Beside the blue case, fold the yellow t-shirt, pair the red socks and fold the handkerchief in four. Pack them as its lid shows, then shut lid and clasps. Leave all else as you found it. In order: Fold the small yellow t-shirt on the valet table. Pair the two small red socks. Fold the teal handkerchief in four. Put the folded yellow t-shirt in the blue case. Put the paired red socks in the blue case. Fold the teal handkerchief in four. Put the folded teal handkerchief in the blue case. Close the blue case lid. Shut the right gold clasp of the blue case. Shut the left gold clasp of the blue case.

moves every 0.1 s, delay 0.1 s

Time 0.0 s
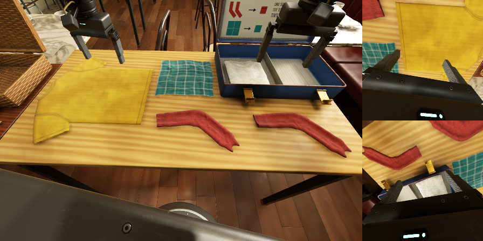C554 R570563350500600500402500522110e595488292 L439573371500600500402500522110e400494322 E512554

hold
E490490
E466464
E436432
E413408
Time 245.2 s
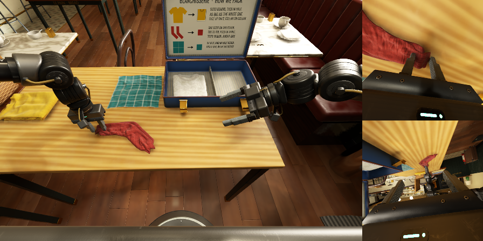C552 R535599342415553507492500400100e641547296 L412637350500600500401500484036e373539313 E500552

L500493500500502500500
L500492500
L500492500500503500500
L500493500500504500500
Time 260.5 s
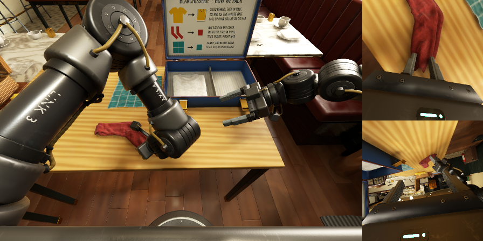C552 R535599342415553507492500400100e641547296 L466637331460582541570499571032e469533328 E500552

hold
hold
hold
hold
L499503500
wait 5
L499502499
hold
hold
hold
L499503499
hold
L499502500499500500497
L499503500499500500496
L499503499499500501490
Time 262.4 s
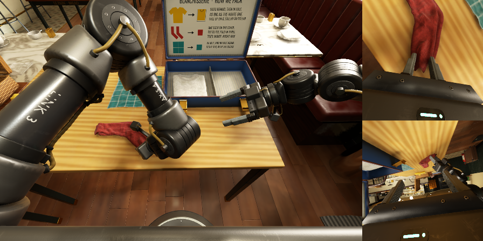C552 R535599342415553507492500400100e641547296 L466637331460582541570499571032e469533328 E500552

L499502499499500501504
L499502499499500500509
hold
hold
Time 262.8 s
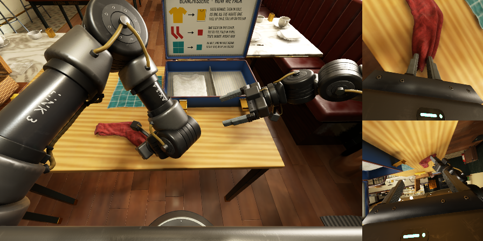C552 R535599342415553507492500400100e641547296 L466637331459582541571500571023e469533328 E500552

L500502500499500500496
hold
hold
L499503499
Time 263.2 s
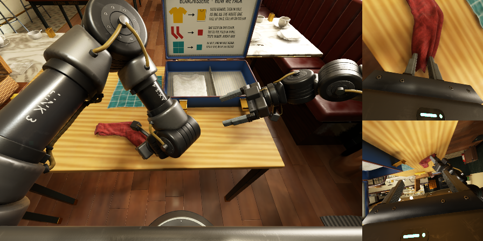C552 R535599342415553507492500400100e641547296 L466637331459582540571500571028e469533328 E500552

L499503499500500500496
hold
L500502500499500500496
hold
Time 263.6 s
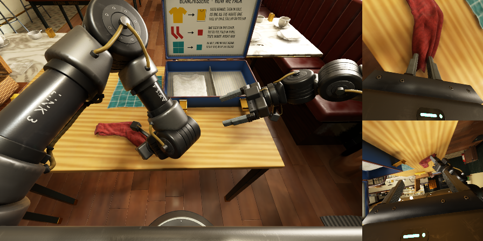C552 R535599342415553507492500400100e641547296 L466637331460582541571500571020e469533328 E500552

L499503499499500500495
hold
L499502499499500500496
hold
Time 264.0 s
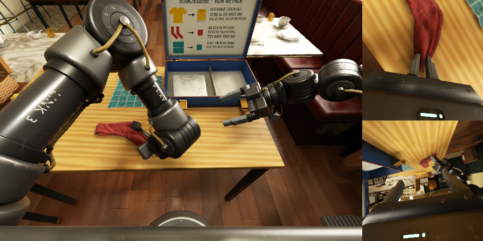C552 R535599342415553507492500400100e641547296 L466637331460582541571500571013e469533328 E500552

L499503499500499500496
hold
L499502499499500500500
hold
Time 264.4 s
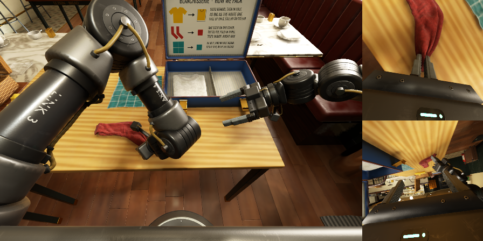C552 R535599342415553507492500400100e641547296 L466637331459582541570499571009e470533328 E500552

L499503500
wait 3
L499502499
hold
hold
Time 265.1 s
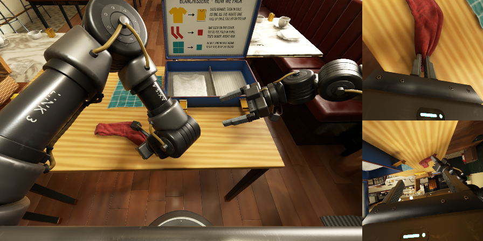C552 R535599342415553507492500400100e641547296 L466637331459582540571500571009e469533328 E500552

L499503499
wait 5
L499502500
hold
hold
L499503499
hold
hold
hold
L499502499
hold
hold
L499503500
hold
hold
hold
L499502499
hold
hold
L500503500
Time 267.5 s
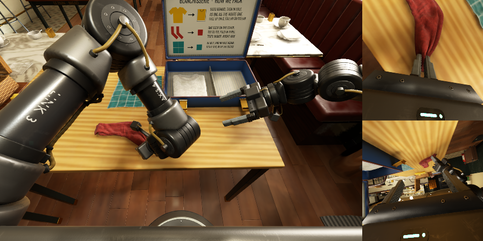C552 R535599342415553507492500400100e641547296 L466637331459582540571500571009e469533328 E500552

hold
hold
hold
L499502499
hold
hold
hold
L499503500
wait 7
L499502499
hold
hold
L500503500
hold
hold
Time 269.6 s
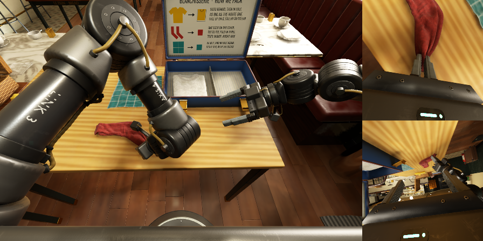C552 R535599342415553507492500400100e641547297 L466637331459582540571500571009e469533328 E500552

L499502500
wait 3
L498500500497499498500
L497496501495499495500
L495493502494499493500
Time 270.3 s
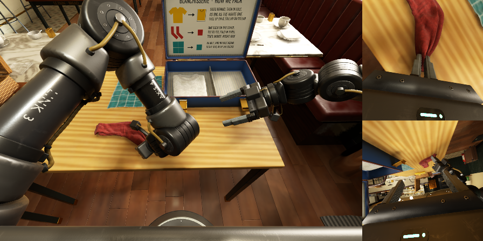C552 R535599342415553507492500400100e641547296 L466637331461584538570500571008e467532329 E500552

L495492503494499493500
L495492503493498493500
L495492504492498492500
L495491504492498491500
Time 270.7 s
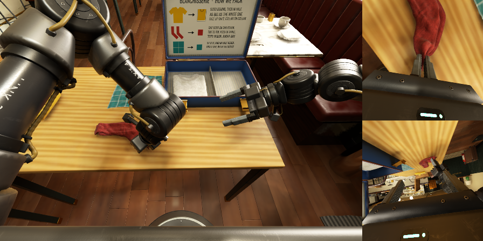C552 R535599342415553507492500400100e641547296 L464634332469590529569500573008e453526331 E500552

L494491504492498491500
L493490506491498490500
L494491506491497489495
L494491507491497489500
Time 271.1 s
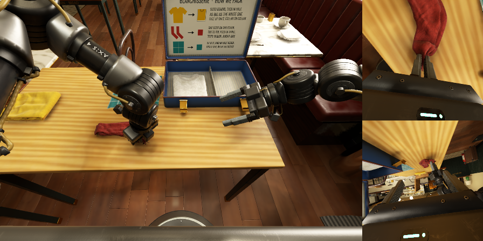C552 R535599342415553507492500400100e641547296 L462630334481597517566500575008e434522332 E500552

L493492507490497489500
L493493507490497488500
L492495507490496488500
L492496507491496488500
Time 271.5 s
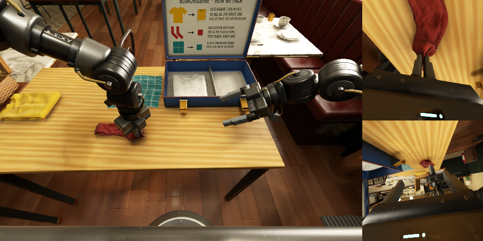C552 R535599342415553507492500400100e641547296 L459627337497600503563500578006e414522329 E500552

L493496508491496487500
L493496507490496487500
L492497507490497487500e472509490
L492498507491497487500
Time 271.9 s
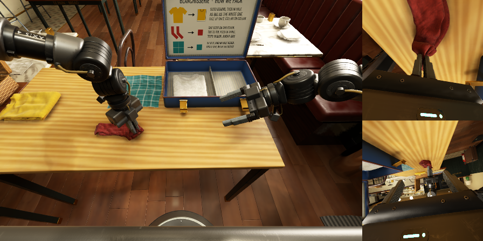C552 R535599342415553507492500400100e641547296 L456625340515598489559500581006e398525325 E500552

L492498506491496486500
L491500505491496486500
L490502505491496486500
L490503505491496486500
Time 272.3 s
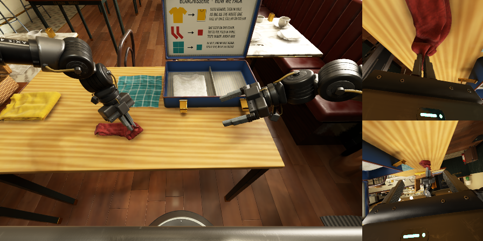C552 R535599342415553507492500400100e641547296 L452625343534591477555500584006e387531321 E500552

L490503504491496486500
L490503504492496486500
L491503504492496486500
L492504503492497486500
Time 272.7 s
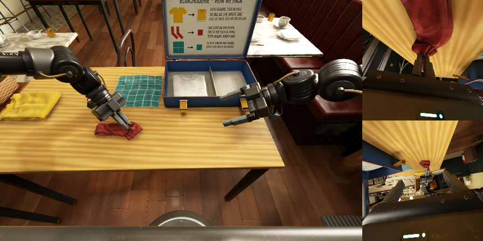C552 R535599342415553507492500400100e641547296 L448626345553579469550500586006e380539318 E500552

L492505504493497486500
L493506504493497486500
L493506503493497487500
L493507503493497487500
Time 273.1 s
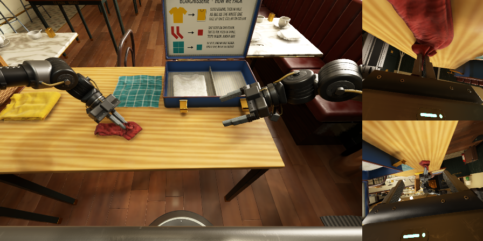C552 R535599342415553507492500400100e641547296 L445628346569563464547500588006e376547316 E500552

L494507503494497488500
L497505502496498492500
L499502500
hold
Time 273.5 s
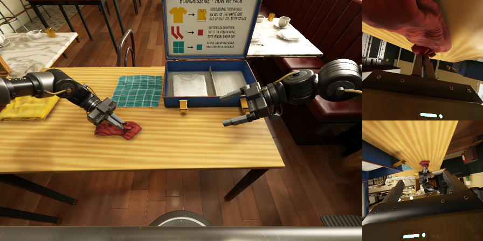C552 R535599342415553507492500400100e642547296 L443630347578550462544500590006e376556315 E500552

hold
hold
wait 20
L497499501
L494499503
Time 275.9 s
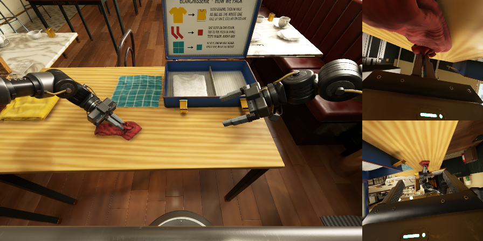C552 R535599342415553507492500400100e641547296 L443630347578550462544500590006e376556315 E500552

L492499504
L492500503500500500504
L493501503
L493502503500500500507
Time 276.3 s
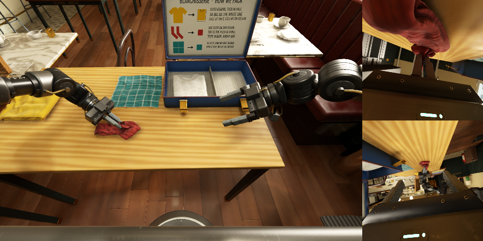C552 R535599342415553507492500400100e641547296 L440630348578550462544500590006e376555316 E500552

L493501503
L493501502500500500503
L493500502
L492500503500500500503
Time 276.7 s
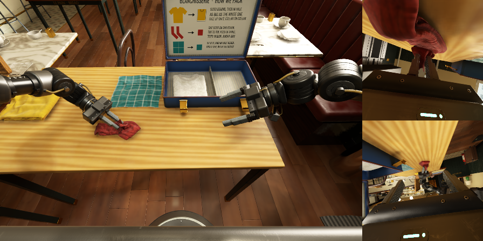C552 R535599342415553507492500400100e641547296 L437631349578550462544500590016e377555316 E500552

L492500503
L492500503500500500505
L491499504
L490499504501500500508
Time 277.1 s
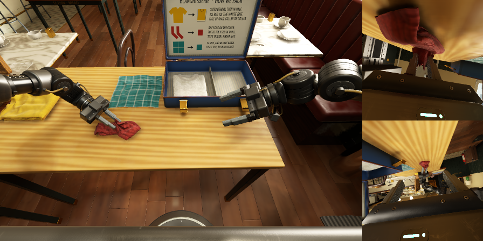C552 R535599342415553507492500400100e641547296 L434631351578550462544500590024e377555317 E500552

L490498504
L489497504500500500512
L489494504
L489491504500500500512
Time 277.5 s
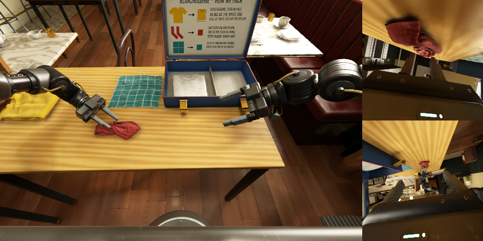C552 R535599342415553507492500400100e641547296 L430630353578550462544500590044e378554317 E500552

L489487504
L490486504
L493490503
L497496501
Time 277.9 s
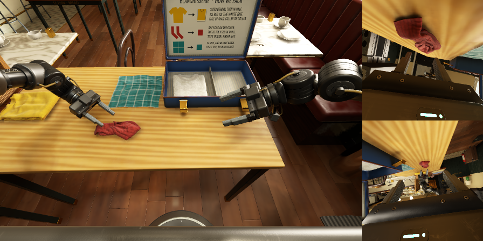C552 R535599342415553507492500400100e641547296 L425625355578550462544499590056e378550318 E500552

hold
hold
L495499498501495503500
L489498496502490506497
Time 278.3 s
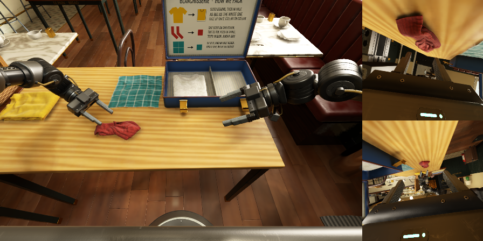C552 R535599342415553507492500400100e641547296 L424624355578550463544500590056e378550318 E500552

L486497494503488507500
L486498494502487507500
L488500495502487508500
L489502496502487508500
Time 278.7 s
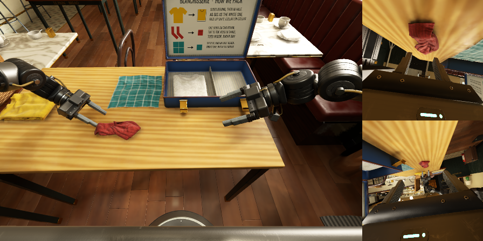C552 R535599342415553507492500400100e642547296 L419624353578559478527500596053e367548307 E500552

L490503496501487509500
L490505495501487509500e483497475
L490507496501488510500e485495480
L491508496501488509500
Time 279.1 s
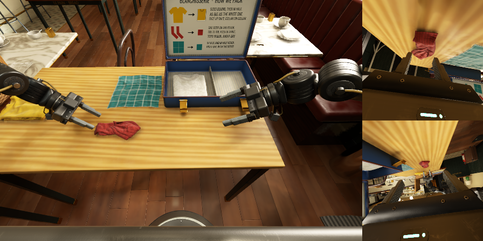C552 R535599342415553507492500400100e642546296 L415625351572569493508501600053e358546296 E500552

L495505498501492506500
hold
L500500500
hold
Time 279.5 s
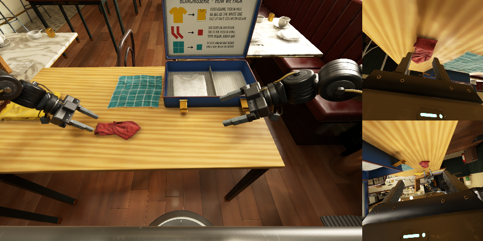C552 R535599342415553507492500400100e642547296 L413627350567574501499500600053e354546291 E500552

L500501500500500500494
L502504499
L503509499499500500491
L504511500
